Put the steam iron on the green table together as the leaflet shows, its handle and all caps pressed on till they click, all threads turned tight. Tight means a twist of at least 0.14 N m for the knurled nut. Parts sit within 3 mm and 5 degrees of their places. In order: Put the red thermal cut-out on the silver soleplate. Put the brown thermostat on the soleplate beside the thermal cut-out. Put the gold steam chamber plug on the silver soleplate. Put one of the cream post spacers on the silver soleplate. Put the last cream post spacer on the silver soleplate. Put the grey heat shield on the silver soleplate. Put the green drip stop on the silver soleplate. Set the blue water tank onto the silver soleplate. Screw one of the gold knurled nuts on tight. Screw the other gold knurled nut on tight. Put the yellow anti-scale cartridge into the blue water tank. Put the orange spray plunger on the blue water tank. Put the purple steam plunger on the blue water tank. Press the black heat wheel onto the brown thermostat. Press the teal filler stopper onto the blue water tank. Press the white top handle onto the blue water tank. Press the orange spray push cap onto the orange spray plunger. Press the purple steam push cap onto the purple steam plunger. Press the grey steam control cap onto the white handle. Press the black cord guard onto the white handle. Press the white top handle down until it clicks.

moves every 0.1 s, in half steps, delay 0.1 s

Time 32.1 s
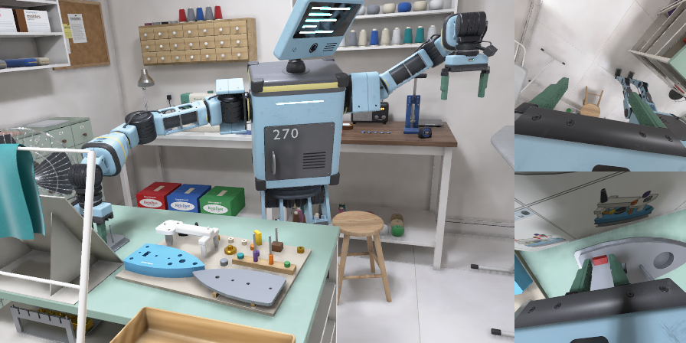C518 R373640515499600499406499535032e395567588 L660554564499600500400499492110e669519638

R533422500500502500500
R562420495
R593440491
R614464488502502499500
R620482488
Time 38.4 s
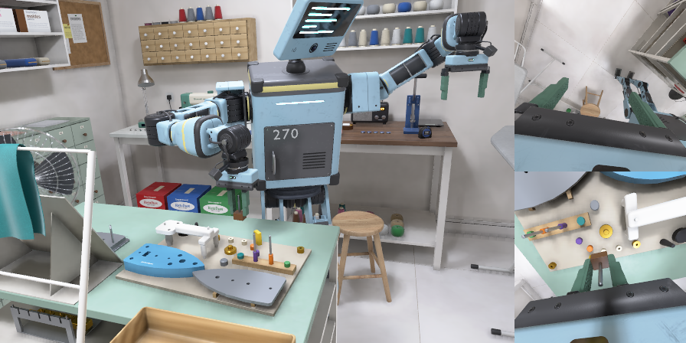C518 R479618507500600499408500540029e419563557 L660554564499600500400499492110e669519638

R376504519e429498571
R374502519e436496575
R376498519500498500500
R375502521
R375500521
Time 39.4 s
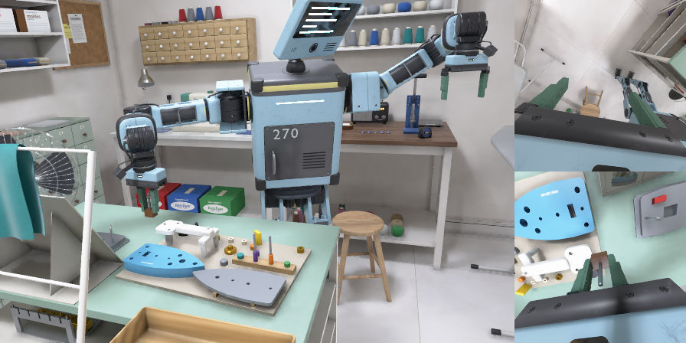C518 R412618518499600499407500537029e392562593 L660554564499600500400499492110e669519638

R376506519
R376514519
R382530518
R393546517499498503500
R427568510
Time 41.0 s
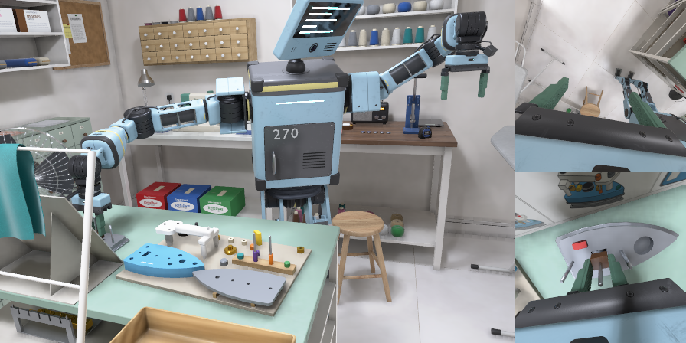C518 R369639526499600500406499534029e391566597 L660554564499600500400499492110e669519638

R499512498
R500510500
R500510500
R500512500
R500512500
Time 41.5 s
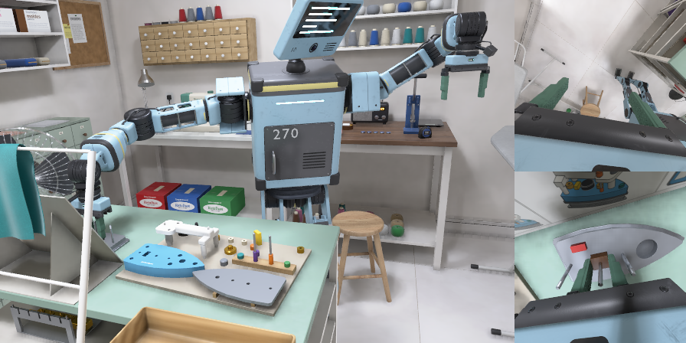C518 R368642525500600500406500534029e392566597 L660554564499600500400499492110e669519638

R500510500
hold
R500500500
hold
hold
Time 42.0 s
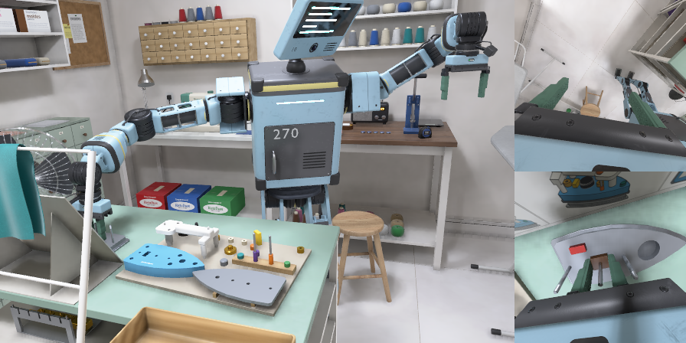C518 R368643525500600500406500534029e392567596 L660554564499600500400499492110e669519638

hold
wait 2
R500500500500500500510
R500500500500500500507
hold
hold
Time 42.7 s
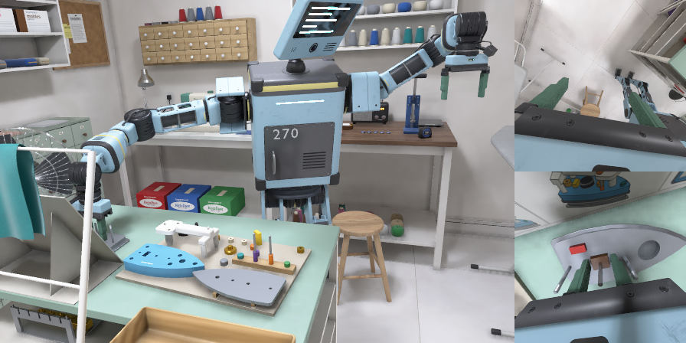C518 R368643525500600500406500534036e392567596 L660554564499600500400499492110e669519638

R500490500
R500470500
R501444502
R501420502
R521408497
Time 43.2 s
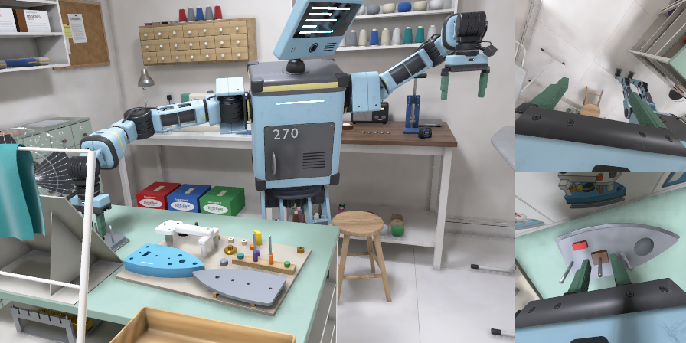C518 R368637526500600500406500534036e391565598 L660554564499600500400499492110e669519638

R557412489
R588432481
R612458476
R624482473502500499487
R627492473
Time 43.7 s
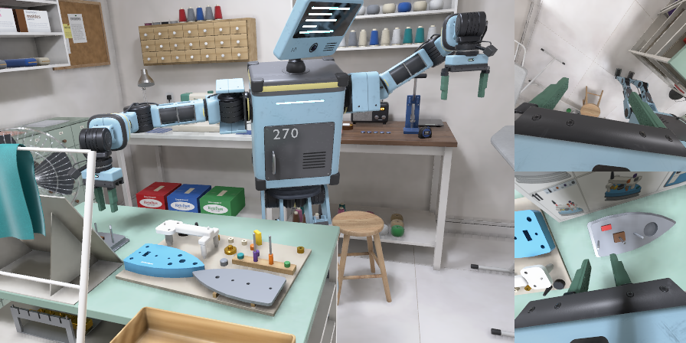C518 R389617521499600499406500534036e391562598 L660554564499600500400499492110e669519638

R629498473
R629500473e519502451
R629500473
R629498473
R627500473
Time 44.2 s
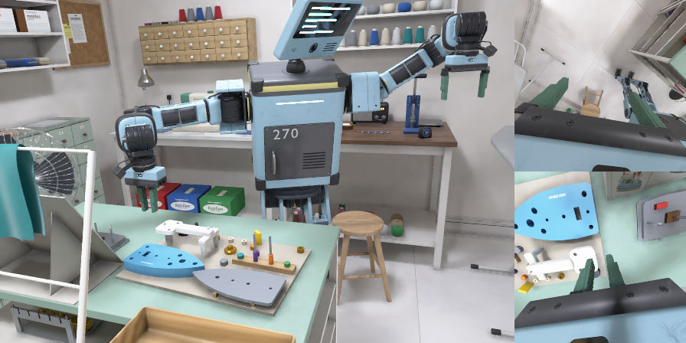C518 R420616514500600500406500534023e395563588 L660554564499600500400500492110e669519638

R626502472
R628504471
R629508473498500501500e558506426
R625522474e564508430
R618538473e570518436
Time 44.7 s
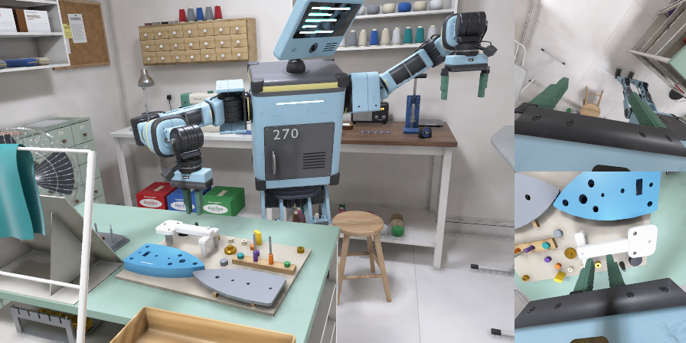C518 R454617506500600500406500534023e407566568 L660554564500600500400500492110e669519638

R592562479e559530452
R554582488e538536473
R522580496
R504552498
R500526500
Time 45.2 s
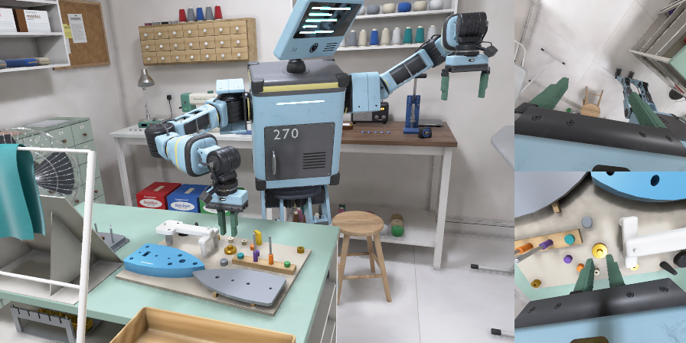C518 R474633502499600500406499534023e420574557 L660554564499600500400499492110e669519638

R498510501
R500502500
hold
hold
R500512500
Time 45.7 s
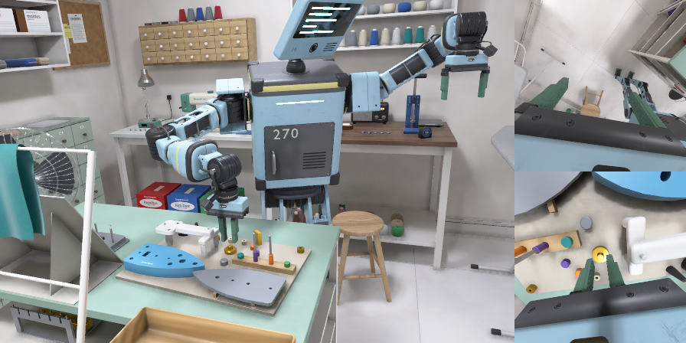C518 R474637502500600499406500534023e421575557 L660554564499600500400499492110e669519638

R500524500
R500528500
R500522500
R500512500
hold
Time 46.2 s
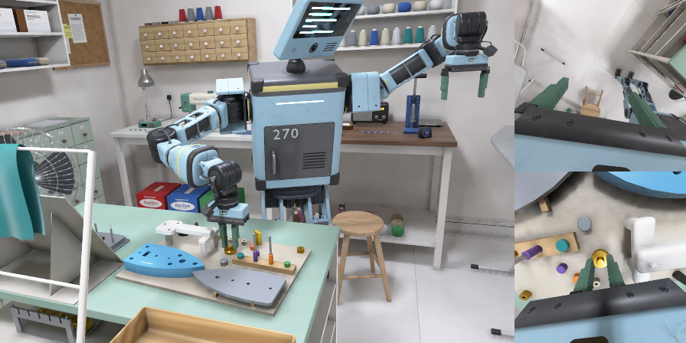C518 R475642502500600499406500534023e421577557 L660554564499600500400499492110e669519638

hold
R500500500500500500477
hold
hold
hold
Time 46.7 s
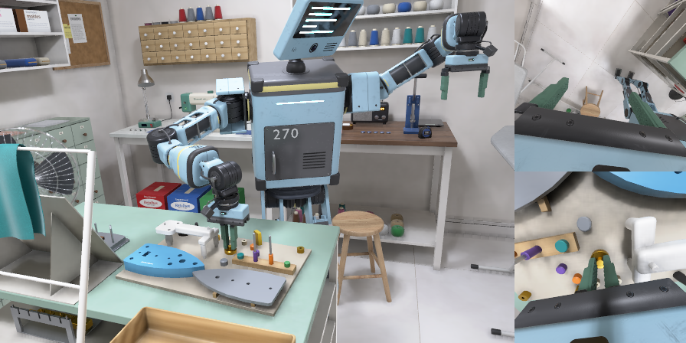C518 R475642502500600499406500534013e421578557 L660554564499600500400499492110e669519638

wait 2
R500476500
R500446500
R500410500
R495394503e489452501
R462402509e470452516
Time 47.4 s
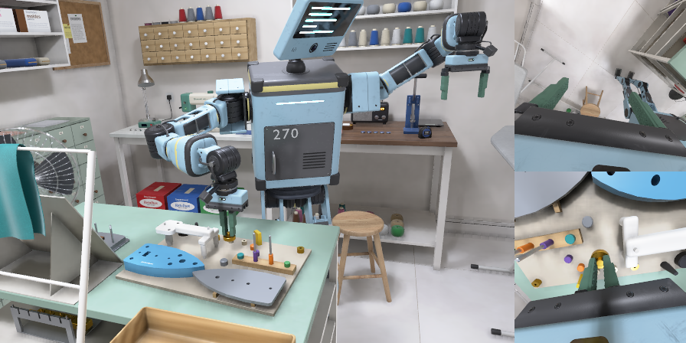C518 R474625502500600499406500534013e419571557 L660554564499600500400499492110e669519638

R424426518e448464540
R395456525e434478557
R382474527
R379494530
R379496528
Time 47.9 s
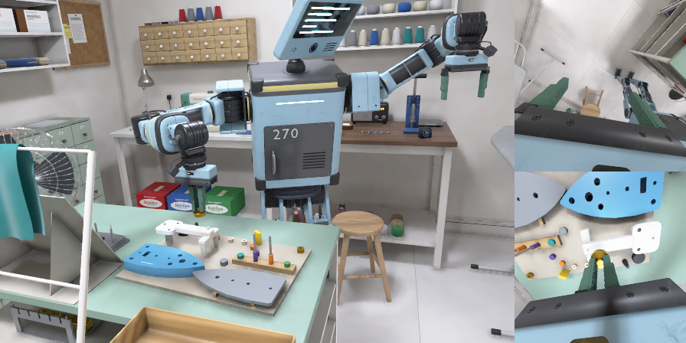C518 R451614508500600499406500534013e407565569 L660554564499600500400499492110e669519638

R379498528
R379500528
R377500529
R377500529
R379500528
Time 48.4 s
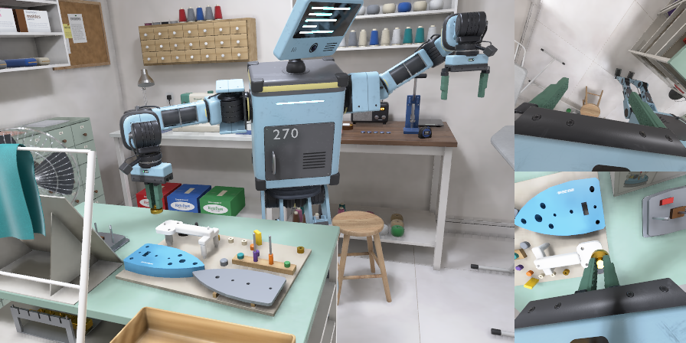C518 R414614517500600499406500534013e393563592 L660554564499600500400499492110e669519638

R379500528
R379500528
R379500528500502500500
R379502528
R379504528
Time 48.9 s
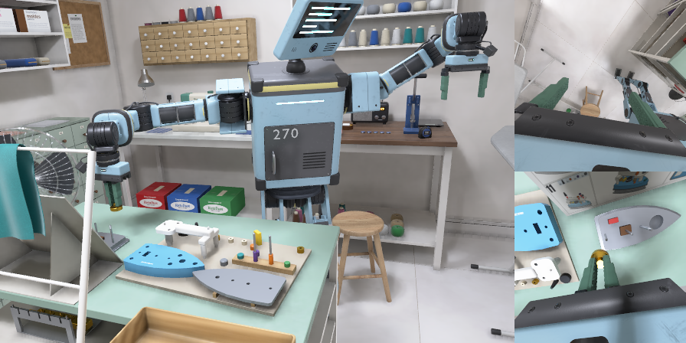C518 R381614525500600499406501535013e390561602 L660554564499600500400499492110e669519638

R380510528
R382522527
R392546524
R408568521
R442584512e511516471
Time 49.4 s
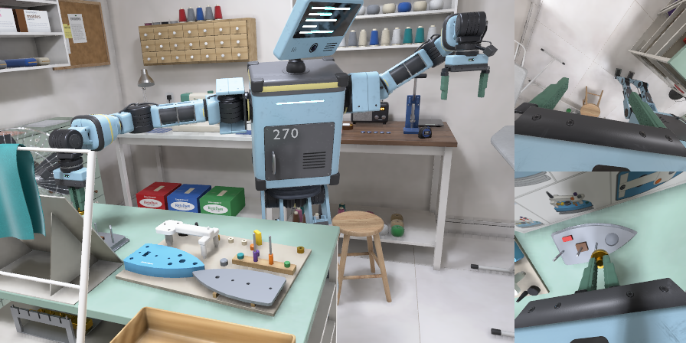C518 R354621532500600499406501535013e390562601 L660554564499600500400499492110e669519638

R475586503
R495564498
R500542500
R500516500
hold
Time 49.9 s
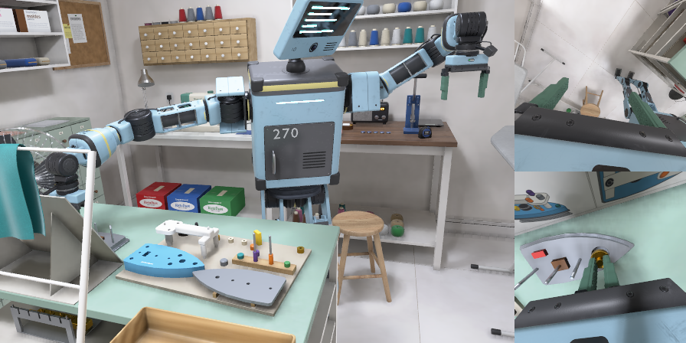C518 R348638533500600499406500535013e392567595 L660554564499600500400499492110e669519638

hold
hold
R500504500
R500508500
R500510500498500501500
R502510499
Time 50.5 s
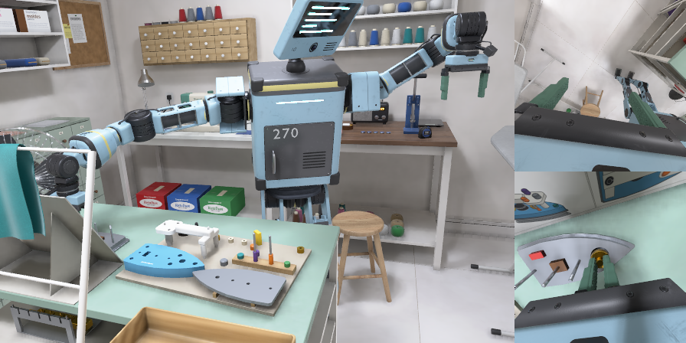C518 R348639533500600499406500535013e392567595 L660554564499600500400499492110e669519638

R500510500
R500512500
R500512500
R500512500
R500510500
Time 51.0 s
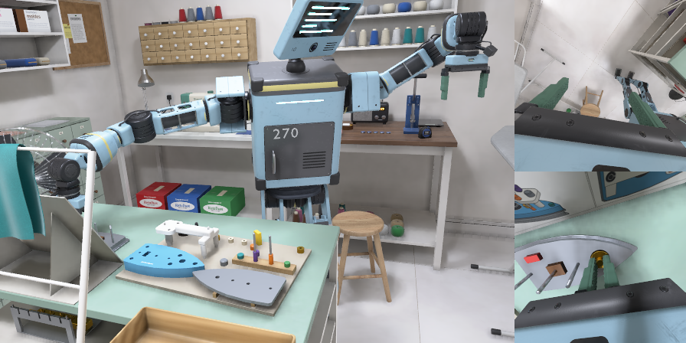C518 R348643533499600498406500535013e393568595 L660554564499600500400499492110e669519638

R500510500
R500508500
R500500500
hold
hold
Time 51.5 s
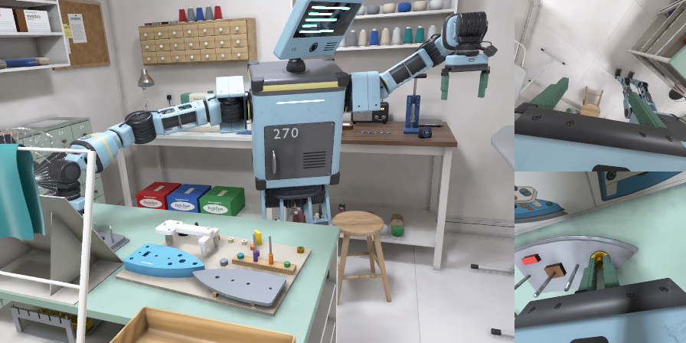C518 R348643533499600499406500535013e393569594 L660554564499600500400499492110e669519638

hold
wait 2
R500500500500500500510
R500500500500500500507
hold
R500488500
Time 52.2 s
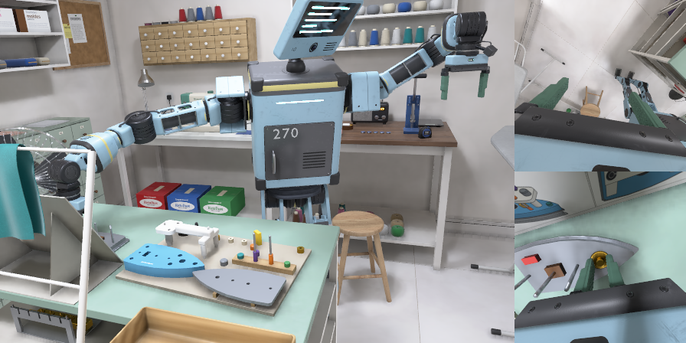C518 R348643533499600498406500535020e393569594 L660554564499600500400499492110e669519638

R500468500
R501440502
R503416501
R528422498
R567448493
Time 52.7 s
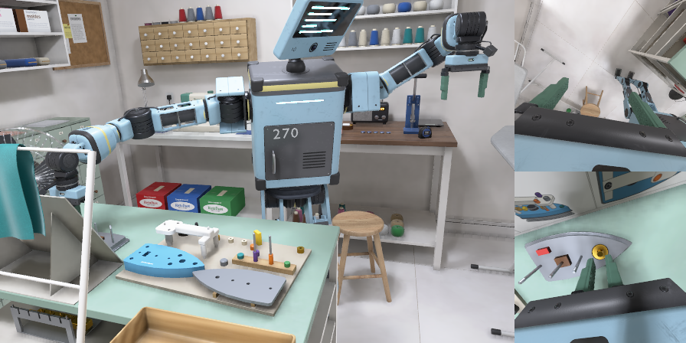C518 R349631533499600498406500535020e391565598 L660554564499600500400499492110e669519638

R599472489
R615486486
R623494484501500497505
R627498484
R628502486
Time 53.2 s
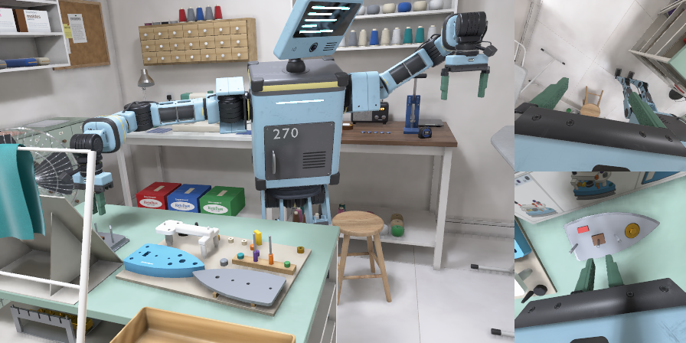C518 R374623530499600498406500535025e389561606 L660554564499600500400499492110e669519638

R628502486
R629502483
R627502484
R627502484e514508454
R626500485
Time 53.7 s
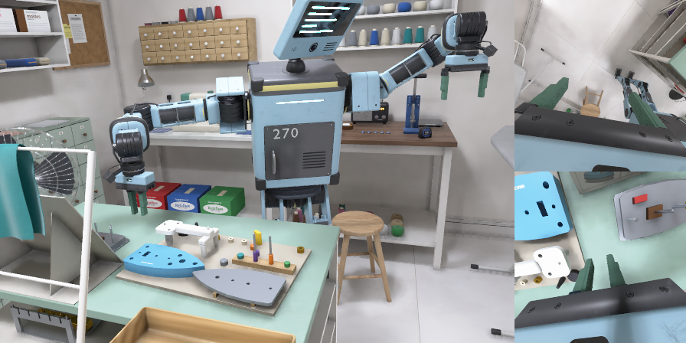C518 R408623525500600498406500535025e390563601 L660554564499600500400499492110e669519638

R626498485
R626502487502500499500
R626502485
R625504483
R624512486e550518423
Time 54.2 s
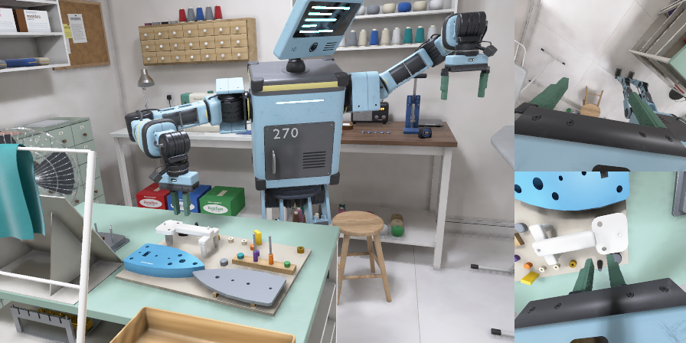C518 R441623521500600499406500535025e397567585 L660554564499600500400500492110e669519638

R621524485e557520424
R607540487e557526433
R582560490e548532451
R550564494
R523548498
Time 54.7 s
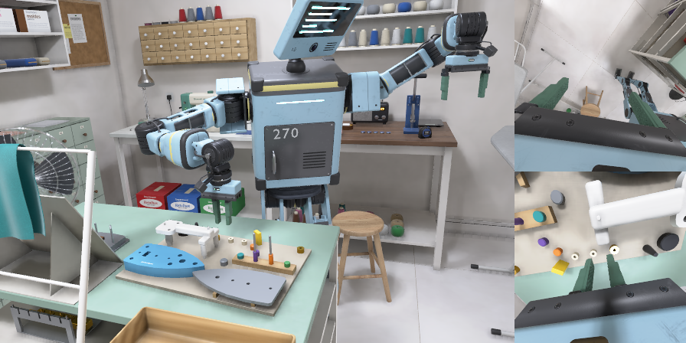C518 R471632517500600500406500535025e411574566 L660554564499600500400499492110e669519638

R506530499
R500512500
hold
hold
R500512500
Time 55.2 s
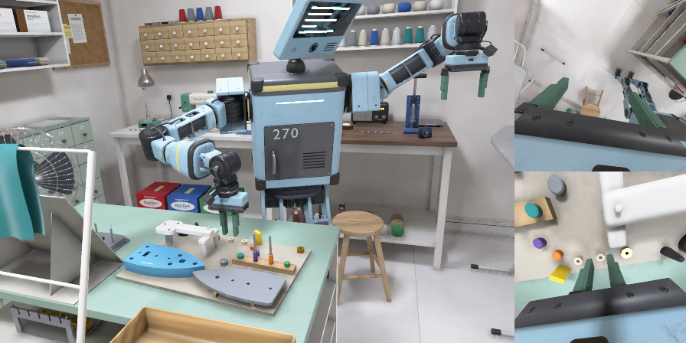C518 R474639517500600499406500535025e413577565 L660554564499600500400499492110e669519638

R498526501
R498528501
R499522498
R500512500
R500504500
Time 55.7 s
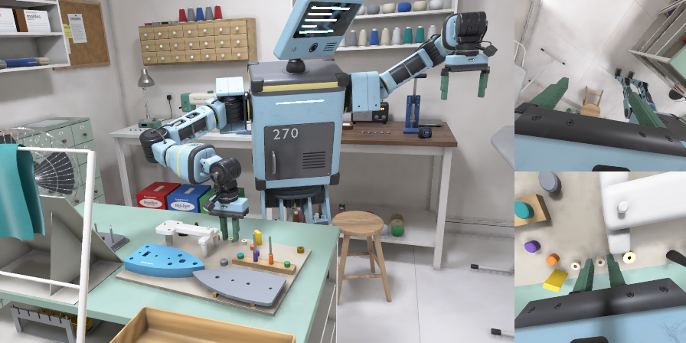C518 R474645517500600499406500535025e413579565 L660554564499600500400499492110e669519638

hold
R500500500500500500475
hold
hold
hold
